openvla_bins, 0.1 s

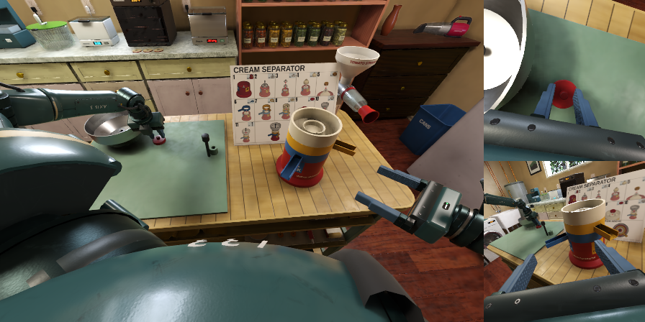R 290 50 400, -64 -44 63, 76 -49 44, 99. L -348 -106 747, -4 37 93, 99 -9 8, 32. Base. Head 31 48. Camera 527, 0 -67 -74

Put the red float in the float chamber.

128 128 128 128 128 128 230 128 128 128 128 128 128 0 128 128 128 128 128
